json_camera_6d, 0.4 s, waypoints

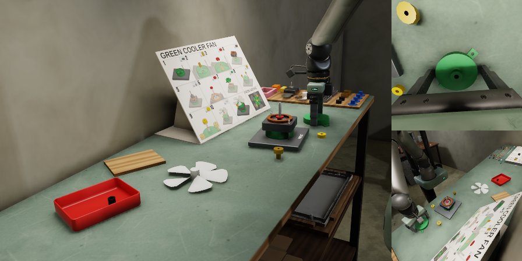R 393 -43 1240, 7 94 32, 43 -32 84, 98. Base. Camera 404, -7 -94 -33
{"arm": {"position": [0.393, -0.043, 1.240], "rotation": [-0.899, -0.081, 0.430, 0.432, -0.321, 0.843], "gripper": 0.098}, "base": [0.000, 0.000, 0.000]}

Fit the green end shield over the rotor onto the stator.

{"arm": {"position": [0.393, -0.043, 1.240], "rotation": [-0.899, -0.086, 0.430, 0.433, -0.322, 0.842], "gripper": 0.071}, "base": [0.000, -0.001, 0.000]}
